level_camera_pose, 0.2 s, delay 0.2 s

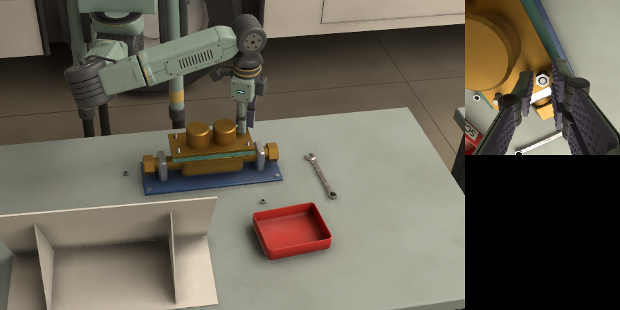R 57 1006 1303, 0 100 0, 29 0 96, 18. Base. Camera 1130, 2 65 76, 100 -3 0
R514751576500600500529500596018 B500500500

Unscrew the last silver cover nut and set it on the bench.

R514751576500600500555500583018
